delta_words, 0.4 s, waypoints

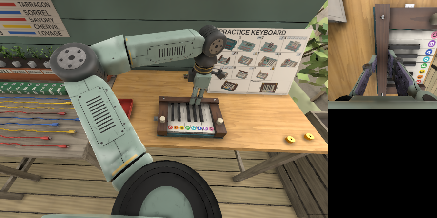R 138 423 399, 0 100 0, -4 0 -100, 27. Base. Camera 495, 0 78 62, 100 0 0

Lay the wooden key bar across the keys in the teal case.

R down 4 open 10 B500500500
